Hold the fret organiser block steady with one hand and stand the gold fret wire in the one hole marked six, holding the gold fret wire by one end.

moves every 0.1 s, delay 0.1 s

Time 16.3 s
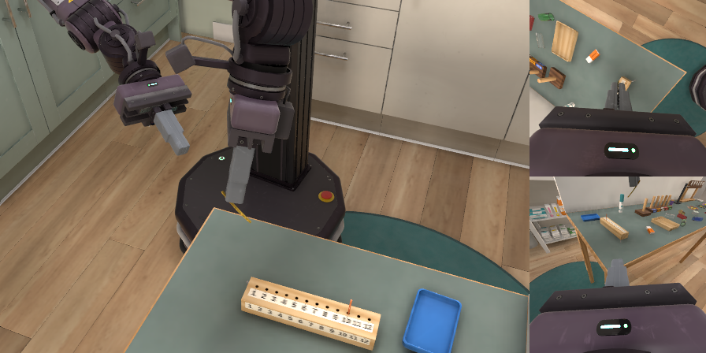C543 R467640416551534421421483441000e381615523 L489619369478592467490532594002e553563446

R519473465499503495500 L516482491500490515500
R518473465499503496500 L516482491499491515500
R519473466499503496500 L516482491499491515500
R520472465499503496500 L516482492500490515500
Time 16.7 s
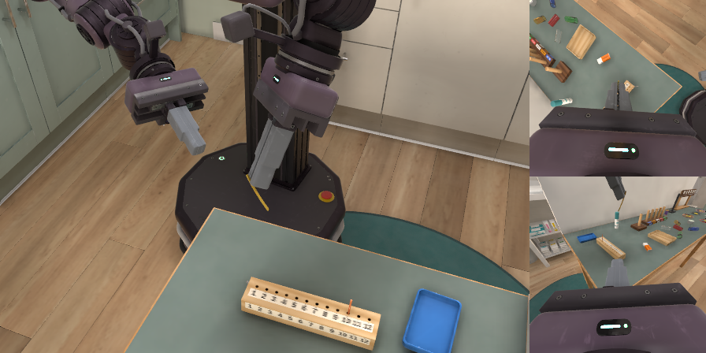C543 R475627401550530419417488445000e392612512 L496610366463584461470528591002e566567449

R520474465499502496500 L516482492500490515500
R519474464499503496500 L516483492499491515500
R519475464499503496500 L517484492499491515500
R519476467499503496500 L516485493500490516500
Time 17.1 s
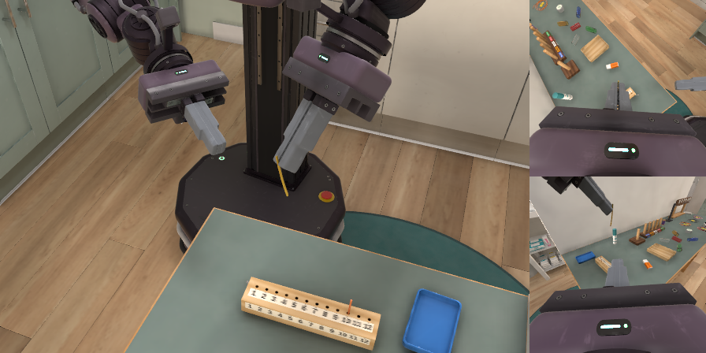C543 R484615386548526416415493448000e406606501 L503601363451574454451520585002e576571454

R516478469499503496500 L514486494500491516500
R513482474499503496500 L513489494499491515500
R510487479499503496500 L511492495499491514500
R507492485499502496500 L507496497500493511500
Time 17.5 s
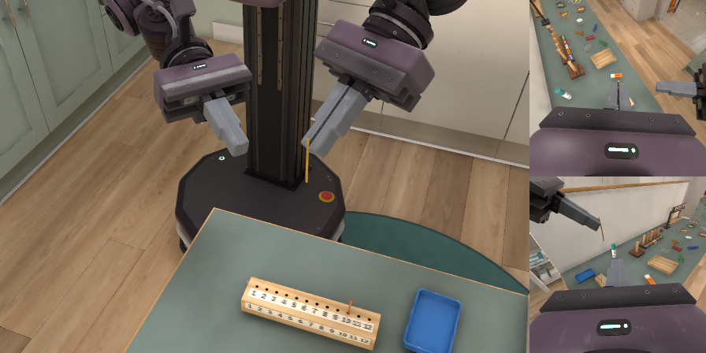C543 R492604373546521414412498452000e423599494 L510594361442559444434506575002e587578460

R504496489499502497500 L504498498500495508500
R501499493 L502500498
hold
hold
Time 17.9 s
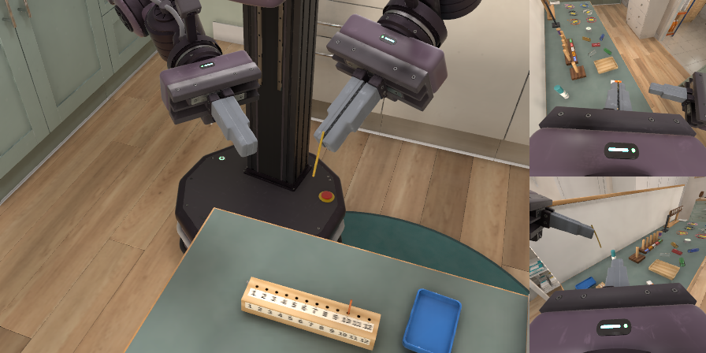C543 R493601370545518413411501454000e426598494 L512592361440553440429500571002e589580462

L500503497500500500500
hold
hold
R501505497 L500505498
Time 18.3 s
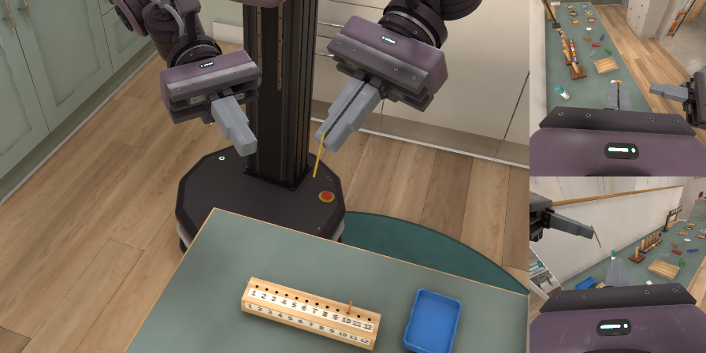C543 R493601370545518413411500454000e426598494 L512593361440553440429500571002e589580462

R501510497e489508502 L500509498e503504503
R501515497e489514502 L500515498e503510503
R501520496e489517502 L500520498e503515503
R501524496e489520502 L501524498e503518503
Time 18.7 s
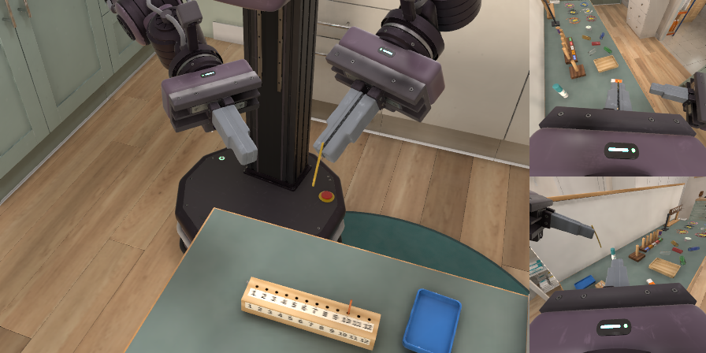C543 R493605370545518413411500454000e426601494 L512597361440553440429500571002e589583463

R501524496e489520502 L501523498e503519503
R501522497e488519502 L500522498e502518503
R500522497e488520502 L500522498e502519502
R500521497e489520502 L500520498e502519502
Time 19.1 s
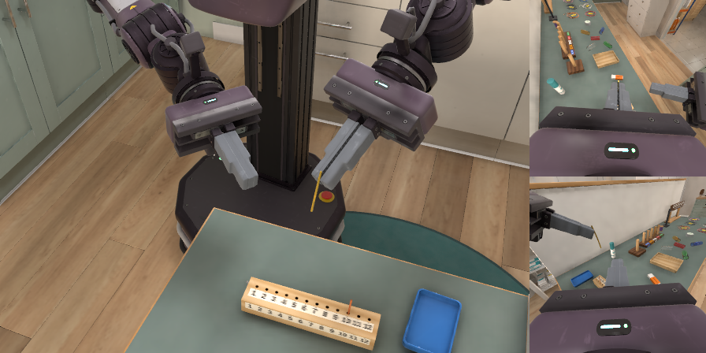C543 R493615370545518413411500454000e426610494 L512606361440553440429500571002e590591463

R501521497e490519502 L500521498e502518502
R501519498e489518502 L500519498e501517502
R501520497e490518502 L501521498e501517503
R501522497e490520501 L500522498e502520502
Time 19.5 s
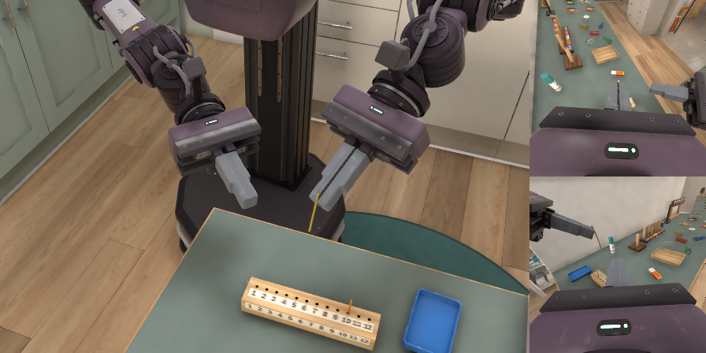C543 R493623370545518413411500454000e426618494 L512614361440553440429500571002e590599463

R502524497e490521502 L500523498e502521502
R501522497e490521502 L500523498e502520502
R501520497e490519502 L500520498e502519502
R501521497e490518502 L500521498e502518502
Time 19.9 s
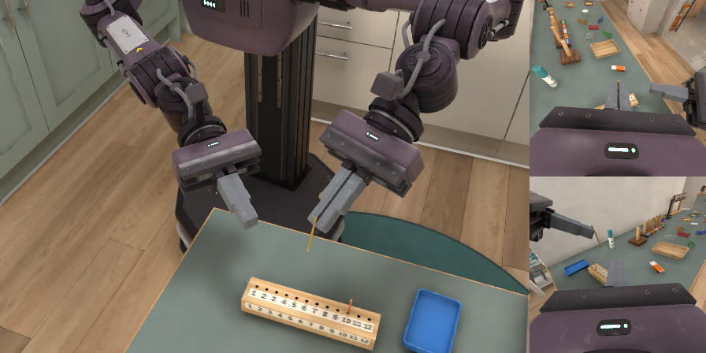C543 R493633370545518413411501454000e426629494 L512625361440553440429500571002e590611463

R500521497e490518502 L501521499e502517502
R500518497e490517501 L500517499e502516502
R501520498e490519501 L500520498e501518502
R501523498e491521501 L500523498e501521501
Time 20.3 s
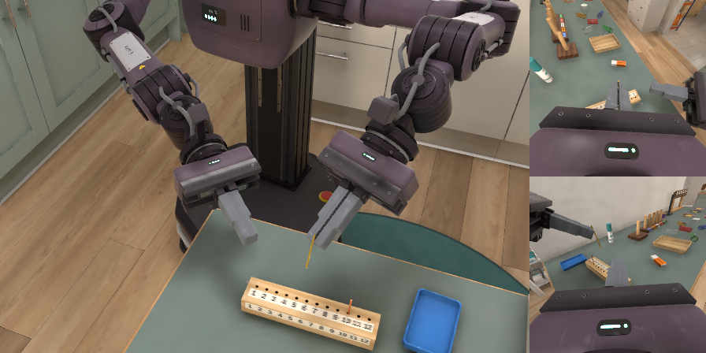C543 R493641370545518413411500454000e426638494 L512633361440553440429500571002e590619463

R501522497e491519501 L500521498e501519501
R501522497e491519501 L501523498e502519502
R501522497e491519501 L500521498e502519502
R500519497e491518501 L500520498e501518501
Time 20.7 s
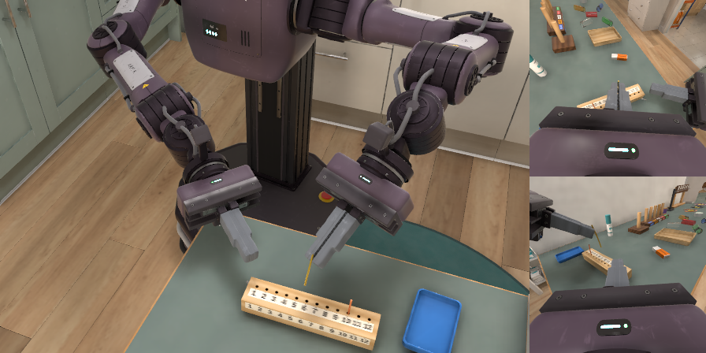C543 R493650370545518413411500454000e425646494 L512642361440553440429500571002e590628463

R501514497e491515501 L500514498e500515501
R501509498e492509501 L500510499e501510502
L500504499
hold
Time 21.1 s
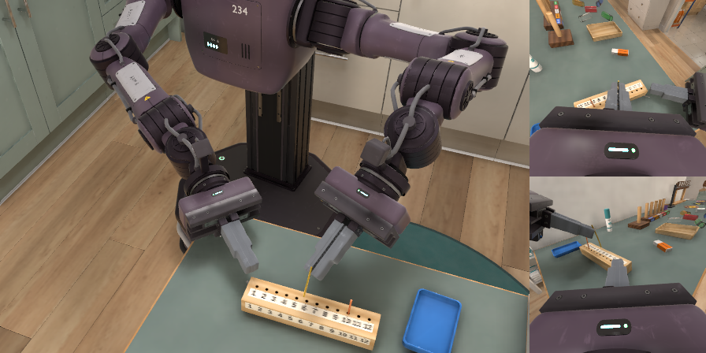C543 R493653370545518413411500454000e425651494 L512645361440553440429500571002e589632463

hold
hold
hold
R502504493 L501504499501500499500
R504505491500499501500 L501506499501500498500
